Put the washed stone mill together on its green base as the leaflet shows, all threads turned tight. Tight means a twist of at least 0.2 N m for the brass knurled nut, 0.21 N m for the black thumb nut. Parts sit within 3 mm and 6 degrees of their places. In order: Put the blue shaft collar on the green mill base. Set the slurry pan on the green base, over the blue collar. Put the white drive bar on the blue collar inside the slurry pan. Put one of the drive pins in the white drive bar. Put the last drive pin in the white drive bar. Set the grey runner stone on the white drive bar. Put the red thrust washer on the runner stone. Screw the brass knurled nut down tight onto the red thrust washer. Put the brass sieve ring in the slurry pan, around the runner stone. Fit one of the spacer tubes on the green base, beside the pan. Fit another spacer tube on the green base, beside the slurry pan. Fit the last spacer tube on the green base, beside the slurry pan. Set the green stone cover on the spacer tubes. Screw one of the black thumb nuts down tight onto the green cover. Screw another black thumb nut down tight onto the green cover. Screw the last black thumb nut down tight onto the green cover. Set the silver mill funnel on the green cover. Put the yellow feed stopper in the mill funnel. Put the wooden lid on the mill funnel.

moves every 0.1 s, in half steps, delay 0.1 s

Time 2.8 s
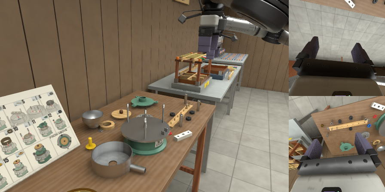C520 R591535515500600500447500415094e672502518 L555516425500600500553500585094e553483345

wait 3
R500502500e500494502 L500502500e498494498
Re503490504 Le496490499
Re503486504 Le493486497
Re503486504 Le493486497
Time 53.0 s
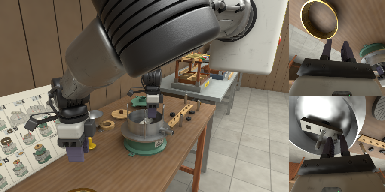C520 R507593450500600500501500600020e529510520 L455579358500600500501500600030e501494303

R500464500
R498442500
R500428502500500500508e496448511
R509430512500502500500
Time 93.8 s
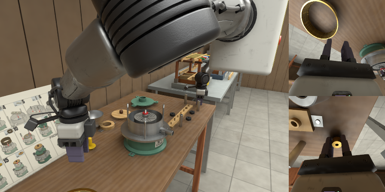C520 R594620558500600500527500596024e641507570 L455579358500600500501500600030e501494303

R489440488500498500500
R478424474500494500500
R462422455500490500500
R451430441500488500500
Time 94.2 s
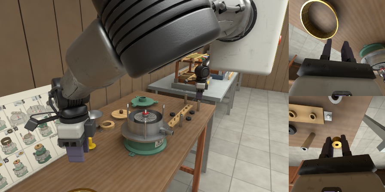C520 R589605553500600500523500597024e646502569 L455579358500600500501500600030e501494303

R443438432500488500500
R440446427500486500500
R437452423500484500500e434512518
R437458421500484500500e418514519
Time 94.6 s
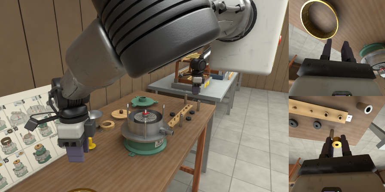C520 R577593537500600500513500599024e637503572 L455579358500600500501500600030e501494303

R435462422500486500500
R435468422498486498500
R434470420498484498500
R434472418500484500500
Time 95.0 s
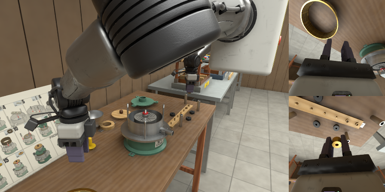C520 R563586520500600500502500600024e616508574 L455579358500600500501500600030e501494303

R432474416500484502500
R432476418500484500500
R432478418500484500500
R432478418498484500500e376506462
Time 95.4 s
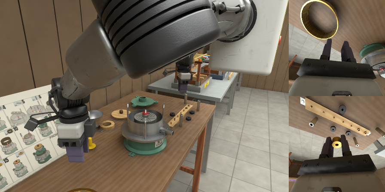C520 R548580503500600501490499599024e588512570 L455579358500600500501500600030e501494303

R434480416498484500500
R432482416500484500500
R432484416500484500500
R432486416500484500500
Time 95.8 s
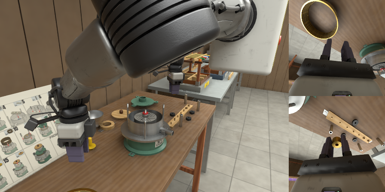C520 R534576484500600500478500598024e563513559 L455579358500600500501500600030e501494303

R432488418500484500500
R432488416498482502500
R432490416498482502500
R434492416500484500500
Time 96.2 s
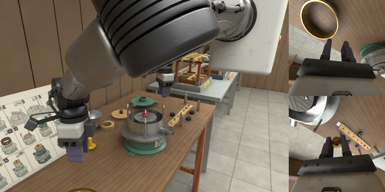C520 R519574466500600500466500594024e545514543 L455579358500600500501500600030e501494303

R432494416500484500500
R432496416500484500500
R439502425498486502500
R448506437498488502500
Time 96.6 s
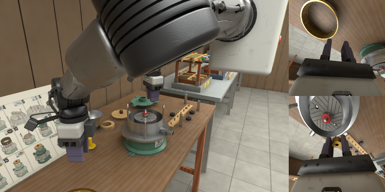C520 R505574449500600500455500589024e532514525 L455579358500600500501500600030e501494303

R467510460500492500500
R481510479500496500500
R495510495
R500508500
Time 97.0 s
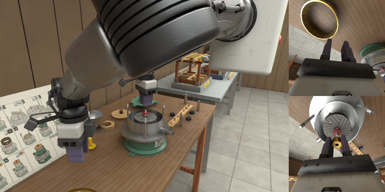C520 R500576443500600500452500588024e529515518 L455579358500600500501500600030e501494303

hold
R498502500
hold
hold
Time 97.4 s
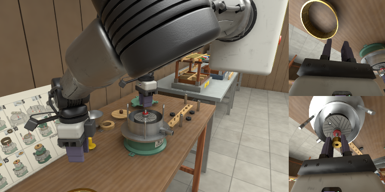C520 R500576443500600500452500588024e529516518 L455579358500600500501500600030e501494303

hold
R500504500
R498508500
R498512500
R498512500
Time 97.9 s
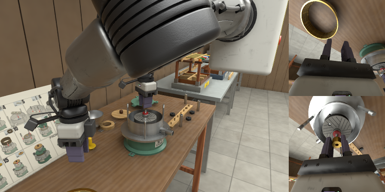C520 R499578443500600500452500588024e529516517 L455579358500600500501500600030e501494303

R500512500
R500510500
hold
R500502500
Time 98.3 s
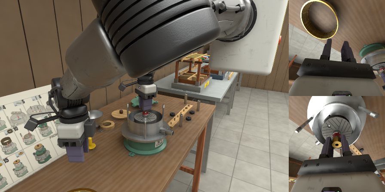C520 R499580443500600500452500588024e530518517 L455579358500600500501500600030e501494303

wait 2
R500504500
R500508500
R500508500
R500508500
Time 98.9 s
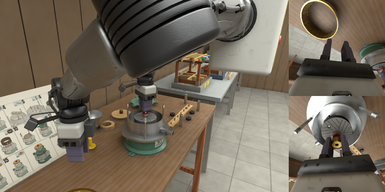C520 R500581443500600499452501588024e530519517 L455579358500600500501500600030e501494303

hold
hold
hold
R498504502500526500500
R498504502500556500500
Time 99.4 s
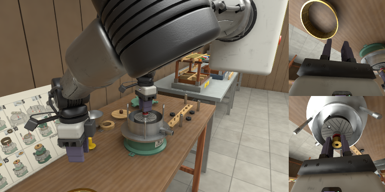C520 R500582443500600500453500588024e530519517 L455579358500600500501500600030e501494303

R500504502500586500500
R500504502500608500500
R500504502500618500500
R501504504500618500500
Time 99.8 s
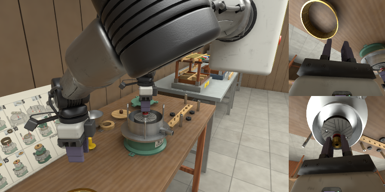C520 R500582443500600500518500598024e533525517 L455579358500600500501500600030e501494303

R501504504500620500500
R502504502500620500500
R502504502500620500500
R502504502500618500500
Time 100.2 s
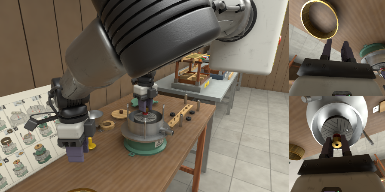C520 R500582443500600500587500549024e537534516 L455579358500600500501500600030e501494303

R502502502500620500500
R504502501500620500500
R504502499500618500500
R504502499500618500500
